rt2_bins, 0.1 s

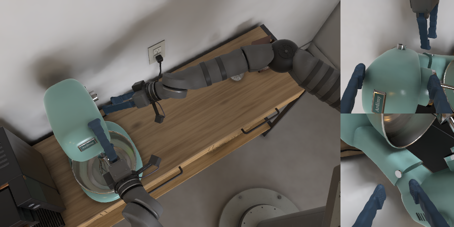R 859 -71 285, 78 37 -50, -2 82 57, 48. L 790 75 424, 78 -58 -22, -17 14 -97, 124. Camera 513 258 1255, 14 -36 -92, -93 -38 1

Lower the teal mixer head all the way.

0 129 127 133 131 121 133 156 123 132 120 121 119 124 0
